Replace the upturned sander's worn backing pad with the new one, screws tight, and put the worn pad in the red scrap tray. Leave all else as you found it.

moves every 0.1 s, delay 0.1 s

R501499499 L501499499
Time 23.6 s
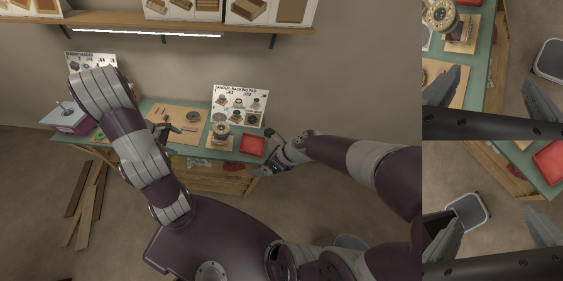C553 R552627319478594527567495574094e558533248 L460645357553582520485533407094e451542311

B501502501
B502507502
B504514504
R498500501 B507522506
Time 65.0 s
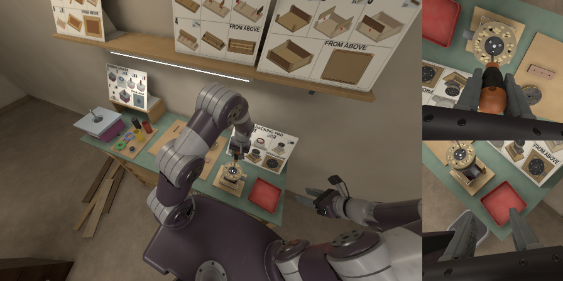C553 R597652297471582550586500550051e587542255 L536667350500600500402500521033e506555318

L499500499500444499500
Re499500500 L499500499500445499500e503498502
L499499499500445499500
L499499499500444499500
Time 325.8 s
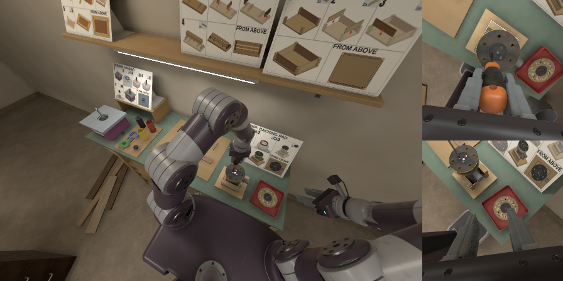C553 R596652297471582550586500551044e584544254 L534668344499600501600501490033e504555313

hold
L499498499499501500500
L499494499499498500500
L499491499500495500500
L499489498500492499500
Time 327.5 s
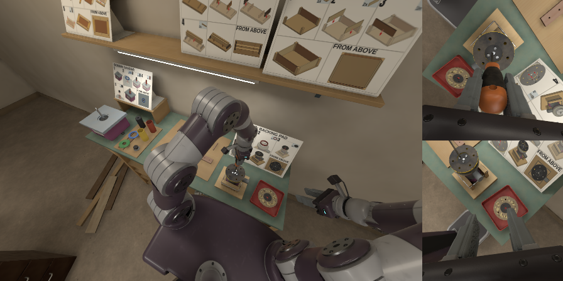C553 R596652297471582550586500551044e584544253 L536665342500600500474500597033e504553312

L501499498500440499500
L501499498500441499500
L501499498500441499500
L502499498500440499500
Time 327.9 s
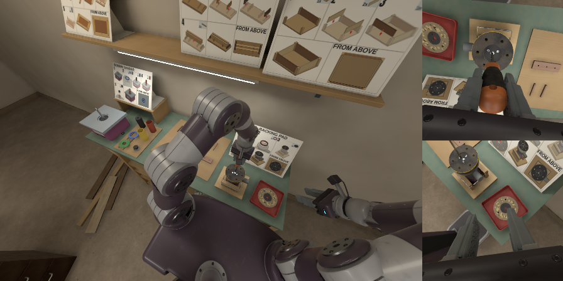C553 R596652297471582550586500551044e583544253 L537665342500600500410500543033e505553311

L502499498499439499500
L501499498499440500500
L501499498500440500500
L501499498500440499500
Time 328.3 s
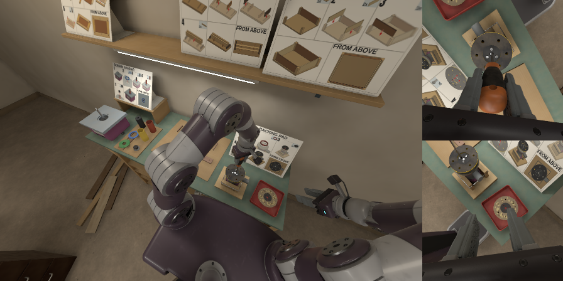C553 R596652297471582550586500551044e583544253 L538665341500600500409500458033e505554311

L501498498500440499500
L501498498500440499500
L502499498500440500500
L501499498500443500500
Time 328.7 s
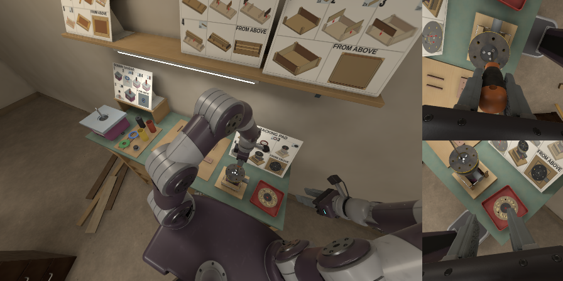C553 R596652297471582550586500551044e583544253 L539665341500600500474500403033e506554311

L501499498500453500500
L500499498500465499500
L499499499500480500500
L498499499500493500500
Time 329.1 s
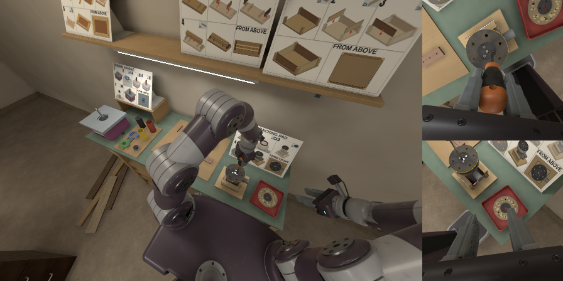C553 R596652297471582550586500551044e583544253 L540665340500600500542500409033e506554311

hold
hold
L499500499500500500500
L499501499
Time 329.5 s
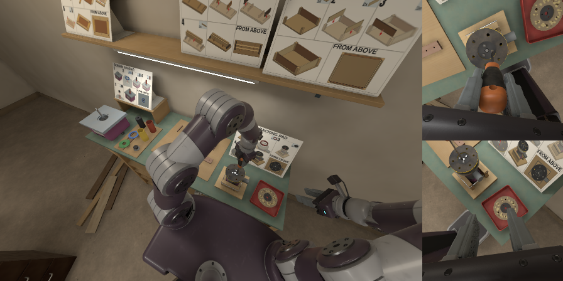C553 R596652297471582550586500551044e583544253 L540665340500600500547500412033e506554311

L499501500
L498501500
L498503499
L498505499500503500500
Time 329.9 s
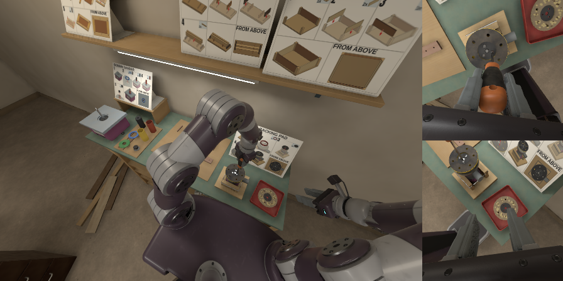C553 R596652297471582550586500551044e583544253 L540666341500600500547500412033e506554311

L499504499500522500500
L499501499500543500500
L498501498500554500500
L498501499500556500500
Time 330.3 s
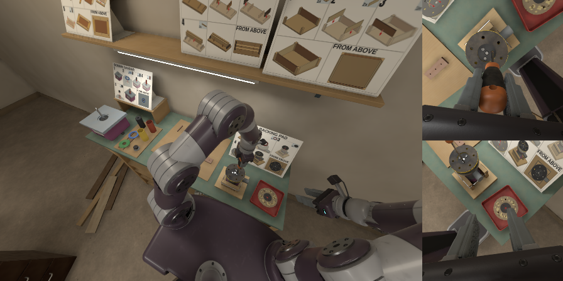C553 R596652297471582550586500551044e583544254 L540667341500600500508500400033e507555312

L498500499500556500500
L498500499500556500500
L498500499501556500500
L498500499501556500500
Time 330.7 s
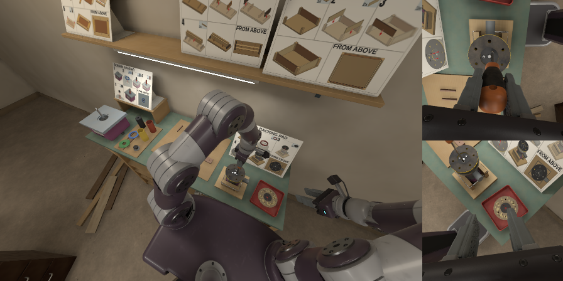C553 R596652297471582550586500551044e584544253 L540667340500600500434500425033e507555312

L498500500500556500500
L498500500500555501500
L498500500500556501500
L498500500501556500500
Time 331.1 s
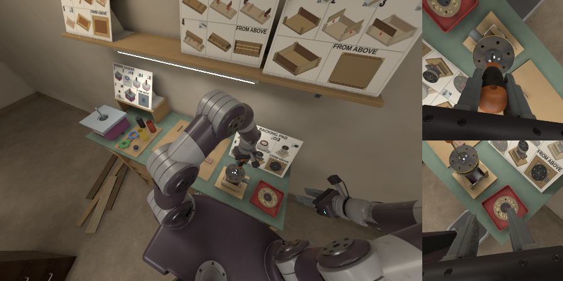C553 R596652297471582550586500551044e584544253 L540667340500600500400500497033e507555311

L498500500501556500500
L499500500501556500500
L499500500501556500500
L499500500500556500500
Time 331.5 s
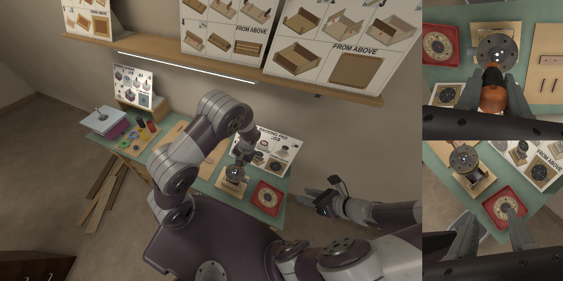C553 R596652297471582550586500551044e584544254 L540667340500600500429500571033e507555312

L500500500500556500500
L500500500501556500500
L500500499501556500500
L500500499500556500500
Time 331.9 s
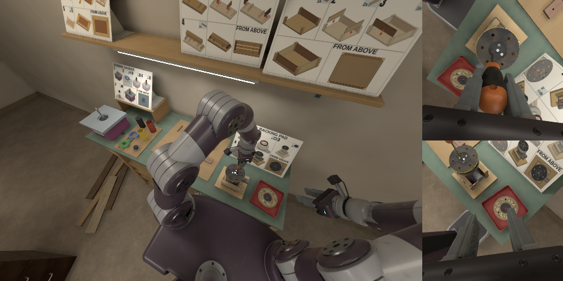C553 R596652297471582550586500551044e584544253 L540667341500600500503500600033e507555312

L499500499500556500500
L499500499500556500500
L499500499500555500500
L499500499500552500500
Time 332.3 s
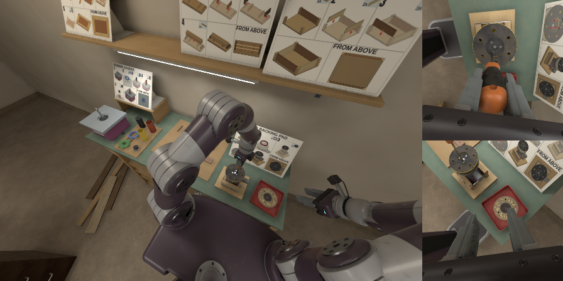C553 R596652297471582550586500551044e583544253 L540667341499600500574500567033e507555311

L499500499500534500500
hold
hold
hold
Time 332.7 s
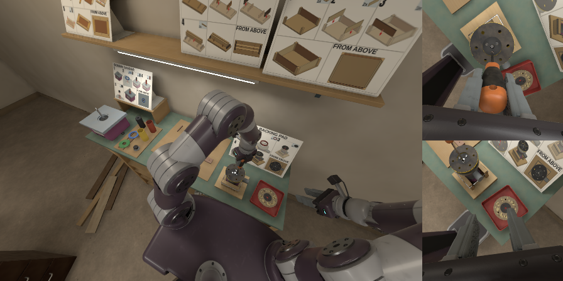C553 R596652297471582550586500551044e583544253 L540667341500600500595500533033e507555312

L498497499500492499500
L498494500500482499500
L498494500499465500500
L498496499499451500500
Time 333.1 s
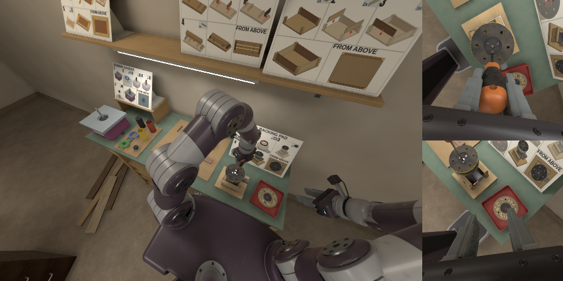C553 R596652297471582550586500551044e583544253 L540666341500600500587500549033e506554311

L499498499500444500500
L499499499500443500500
L498499499500444499500
L498499499500443499500
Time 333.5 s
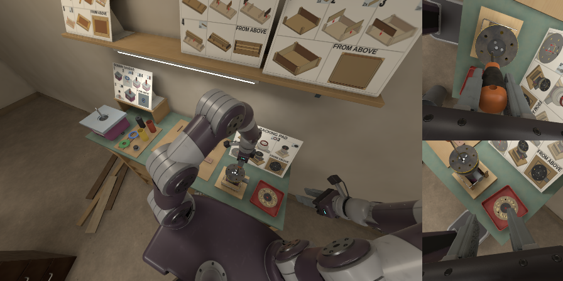C553 R596652297471582550586500551044e583544253 L540666341499600500525500597033e506554311

L498499499499443499500
L499499498499443500500
L499499498500442500500
L499499499500443500500
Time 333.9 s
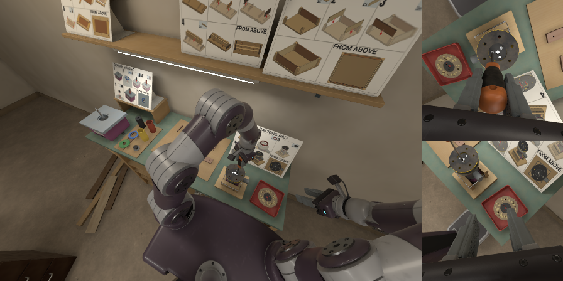C553 R596652297471582550586500551044e584544253 L540666340499600500446500584033e506554311

L499499499500443499500
L499499499500443499500
L499499498500442499500
L499499498500442499500
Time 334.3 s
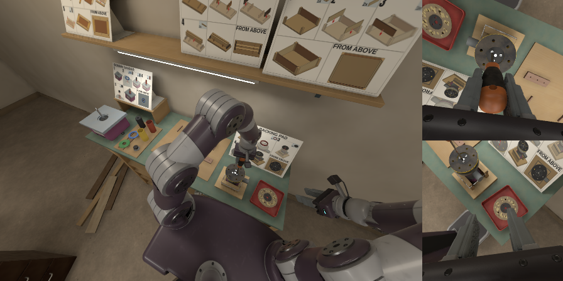C553 R596652297471582550586500551044e583544253 L540666340500600500401500516033e506554311

L500499499500443499500
L500499499499443499500
L500499499499443499500
L499499500500442500500
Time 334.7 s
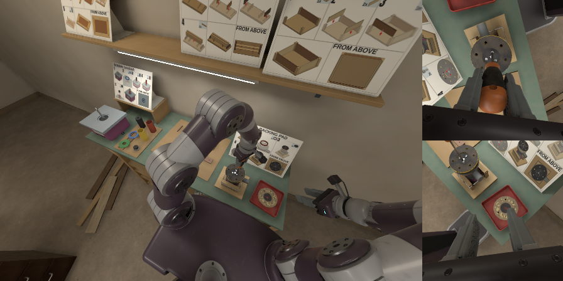C553 R596652297471582550586500551044e583544253 L540666340500600500422500438033e506554311

L499499500500443500500
L499499500500443500500
L499499500500442499500
L499500500500445499500
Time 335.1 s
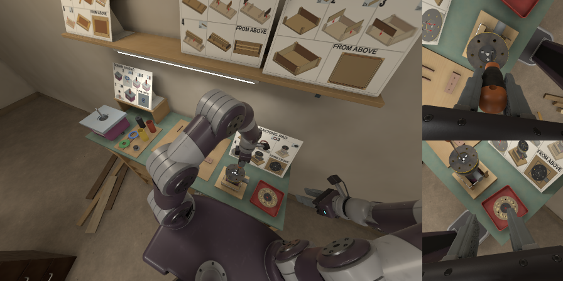C553 R596652297471582550586500551044e583544253 L540666340500600500494500400033e506554311

L499503499500458500500
L499505499500476500500
L498504499500509500500
L498501499500539500500
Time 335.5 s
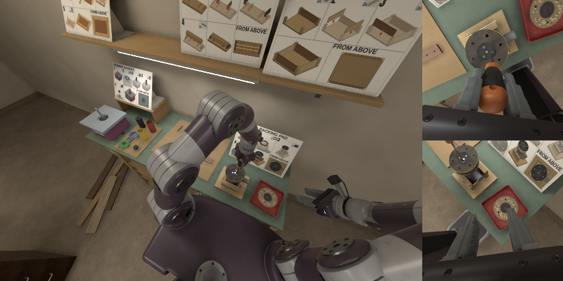C553 R596652297471582550586500551044e583544253 L540667340500600500541500409033e507555311

L498500498501554500500
L498500498501556501500
L498500499500556501500
L498500500500556501500
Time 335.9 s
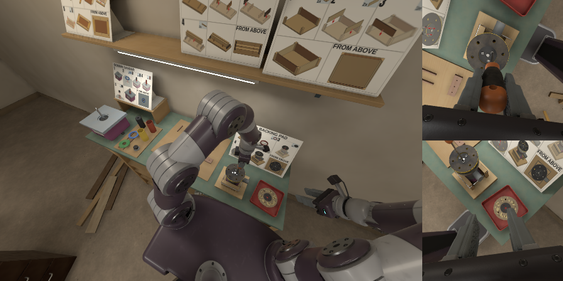C553 R596652297471582550586500551044e584544254 L540667340500600501468501405033e507555311

L498500500500556500500
L498500500501556500500
L498500500501555500500
L498500500501556501500
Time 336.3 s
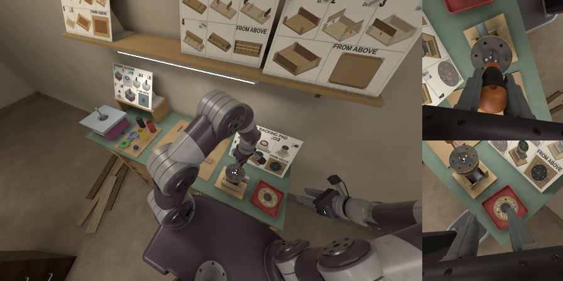C553 R596652297471582550586500551044e584544253 L540667340500600500409500459033e507555311

L498500500501556501500
L499500500501556501500
L499500501501556500500
L499500501500555500500
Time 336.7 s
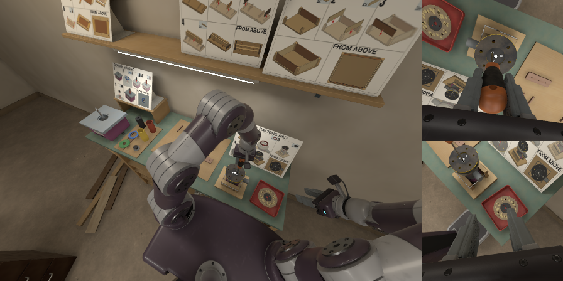C553 R596652297471582550586500551044e583544253 L540667340500600500407500538033e507555311

L499500501500555500500
L499500500501556500500
L499500500501557500500
L499500500501556500500
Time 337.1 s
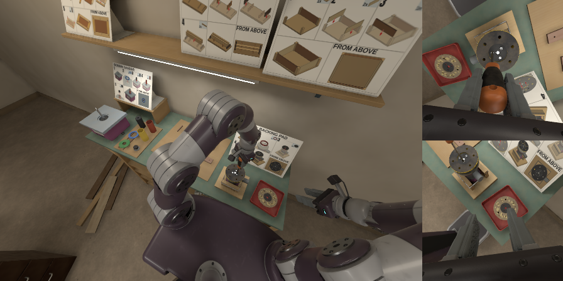C553 R596652297471582550586500551044e584544253 L540667341500600500464500593033e507555312

L500500500501555500500
L500500499500556500500
L500500499500556500500
L499500499500556500500
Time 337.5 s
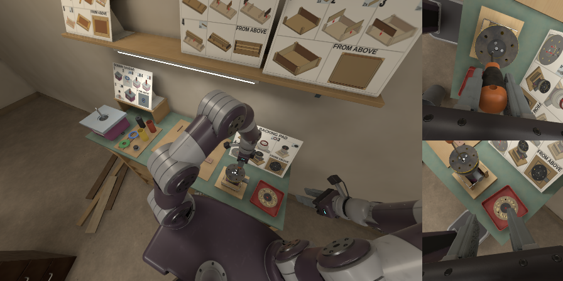C553 R596652297471582550586500551044e584544253 L540667341499600500543500590033e507555312

L499500499500556500500
L499500499500552500500
L499500499500533500500
L499500499500513499500
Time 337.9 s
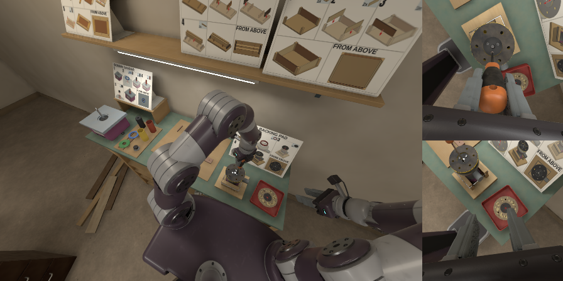C553 R596652297471582550586500551044e583544253 L540667341499600500593500537033e507555312

hold
hold
L499497499499491500500
L499494500499481500500
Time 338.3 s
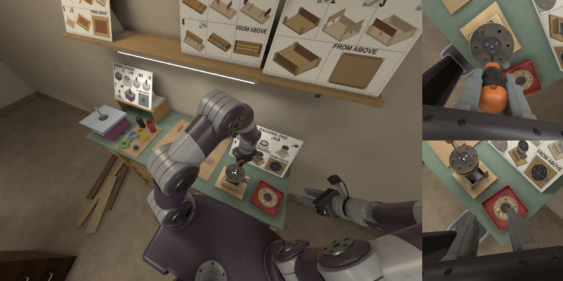C553 R596652297471582550586500551044e584544253 L540667341500600501595500533033e507555312

L498494500500465499500
L498496499500451499500
L497498499500444500500
L498499499499443500500
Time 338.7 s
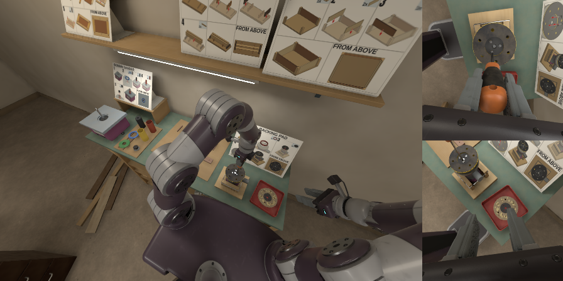C553 R596652297471582550586500551044e583543253 L540666341500600500562500578033e506554311

L498499499499443500500
L498499499500442500500
L499499499500442500500
L499499498500443499500
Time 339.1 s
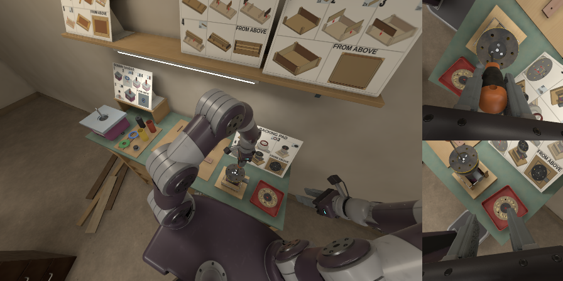C553 R596652297471582550586500551044e583544253 L539666341499600500484500599033e506554311

L499499498500443499500
L499499498500443499500
L499499498500442499500
L499499498499442499500
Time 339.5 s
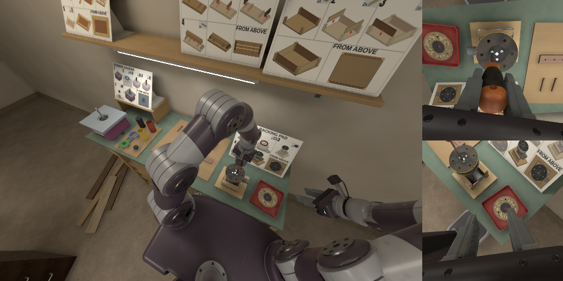C553 R596652297471582550586500551044e583544253 L540666340500600500416500555033e506554311

L499499499499443499500
L499499499500443500500
L500499499500443500500
L500499499500442499500
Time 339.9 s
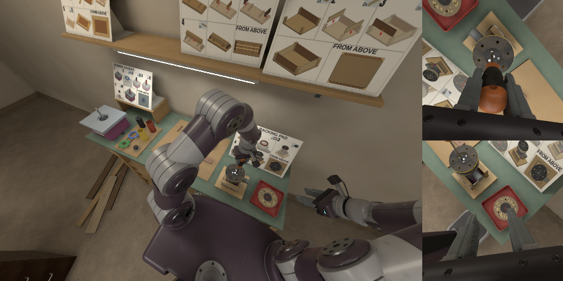C553 R596652297471582550586500551044e583544253 L540666340500600500403500475033e506554311

L500499499500442499500
L499499499500442499500
L499499500500443500500
L499499500500443500500
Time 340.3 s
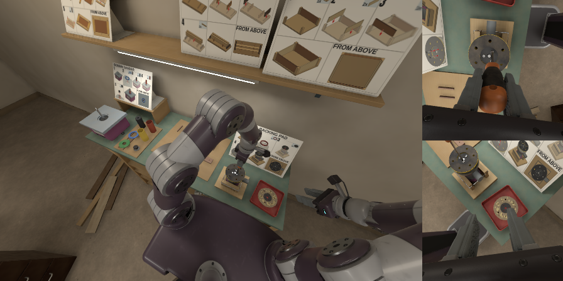C553 R596652297471582550586500551044e583544253 L540666340500600500454500411033e506554311

L500499500500443499500
L499500500500445499500
L498503500500458500500
L498505499500476500500
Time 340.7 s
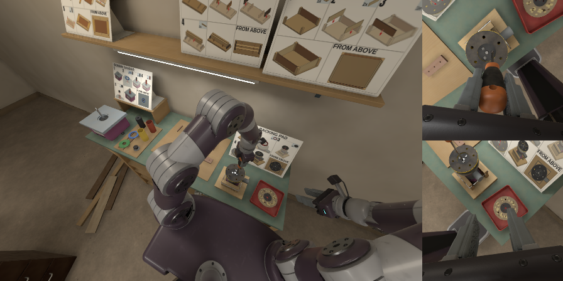C553 R596652297471582550586500551044e583544253 L540666340500600500531500405033e506554311

L499504499500509500500
L499501499500538500500
L498500498500553500500
L498500498500557500500
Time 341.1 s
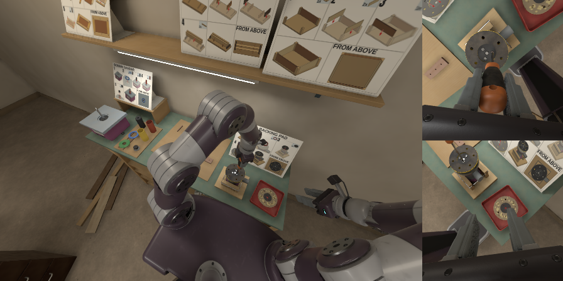C553 R596652297471582550586500551044e583544254 L540667340500600500509500400033e507555312

L498500499500557500500
L498500499500556501500
L498500499500555500500
L498500499500556500500
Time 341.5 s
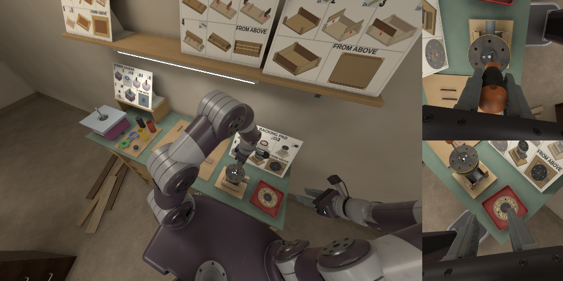C553 R596652297471582550586500551044e584544253 L540667340500600500433500425033e507555311

L498500500500556500500
L498500500500556501500
L498500500501556501500
L498500500501557500500
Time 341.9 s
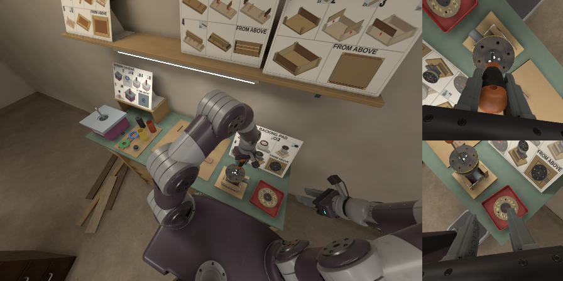C553 R596652297471582550586500551044e584544253 L540667340500600500400500497033e507555312

L498500500501556500500
L499500500500555500500
L499500501501555501500
L499500500501556500500
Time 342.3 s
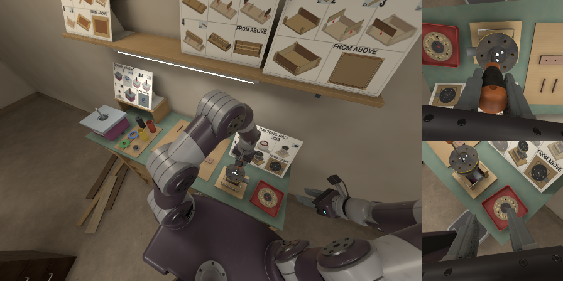C553 R596652297471582550586500551044e584544253 L540667340500600500430500571033e507555312

L499500500501556500500
L499500500501556500500
L500500500500556500500
L500500500500556500500
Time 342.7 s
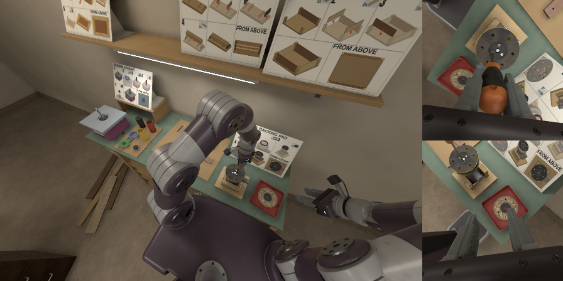C553 R596652297471582550586500551044e584544253 L540667341500600500503500600033e507555312

L500500500500556500500
L500500499500556500500
L500500499501556500500
L499500498500552499500
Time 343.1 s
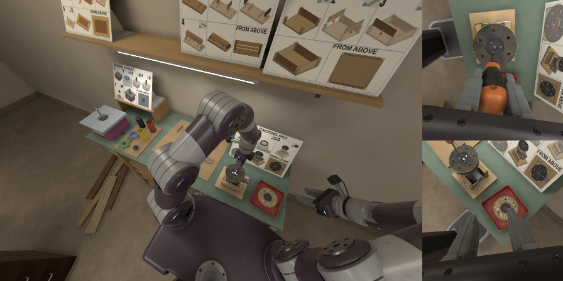C553 R596652297471582550586500551044e583544253 L540667341499600500575501566033e507555312

L499500499500533499500
hold
L499500499500502500500
hold
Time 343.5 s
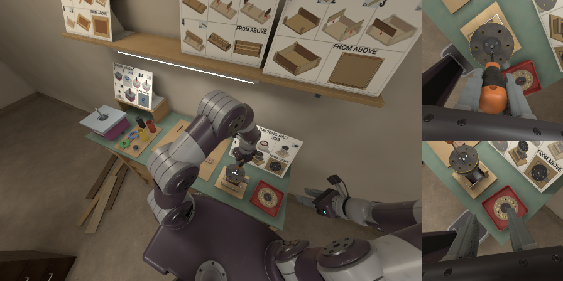C553 R596652297471582550586500551044e584544253 L540667341500600500595500532033e507555312

hold
L498497500500492499500
L498494500499481499500
L498494500499464500500
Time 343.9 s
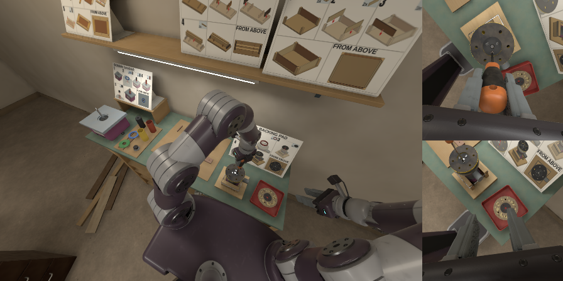C553 R596652297471582550586500551044e583544253 L540667341500600500592500539033e507555312

L498496499500451500500
L498498499500444500500
L498499499500443500500
L499499499500443500500
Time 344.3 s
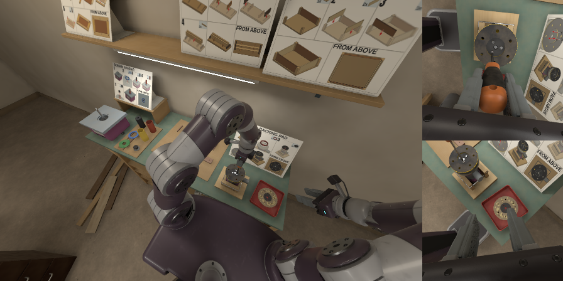C553 R596652297471582550586500551044e583544253 L540666341500600500545500590033e506554311

L499499498500443499500
L498499498500443499500
L498499498499443499500
L499499499499443499500
